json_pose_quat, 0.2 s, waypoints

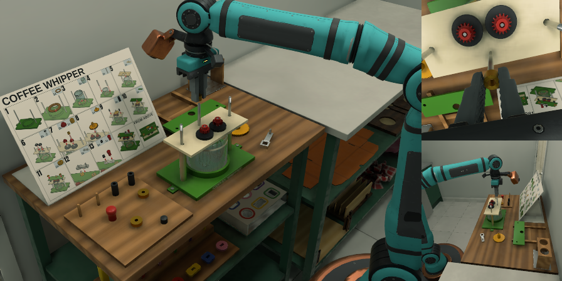R 551 340 230, 0 0 -100, -20 98 0, 17. Base. Camera -349 950 847, 66 -48 -58, -58 -81 0
{"arm": {"position": [0.551, 0.340, 0.230], "rotation": [0.001, -0.102, 0.995, 0.002], "gripper": 0.017}, "base": [0.000, 0.000, 0.000]}

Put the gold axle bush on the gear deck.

{"arm": {"position": [0.551, 0.339, 0.207], "rotation": [-0.001, -0.102, 0.995, -0.001], "gripper": 0.009}, "base": [0.001, 0.000, 0.000]}
